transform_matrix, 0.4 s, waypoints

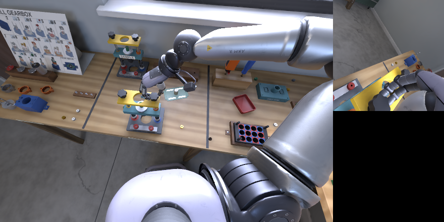R 377 11 229, -1 1 -100, -1 100 1, 24, tips 8 21 104, 21 58 105, 5 57 105, -8 36 47. Base. Head -6 63. Camera 115 -8 614, 45 -4 -89, -10 -99 0
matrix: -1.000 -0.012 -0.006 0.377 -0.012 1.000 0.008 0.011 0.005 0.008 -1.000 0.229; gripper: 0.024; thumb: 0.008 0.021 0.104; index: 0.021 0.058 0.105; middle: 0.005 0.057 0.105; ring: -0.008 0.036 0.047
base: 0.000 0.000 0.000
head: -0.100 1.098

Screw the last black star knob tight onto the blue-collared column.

matrix: -1.000 -0.013 -0.005 0.375 -0.013 1.000 0.005 0.011 0.005 0.005 -1.000 0.230; gripper: 0.038; thumb: 0.010 0.012 0.104; index: 0.020 0.066 0.105; middle: 0.006 0.066 0.105; ring: -0.008 0.035 0.049
head: -0.099 1.096
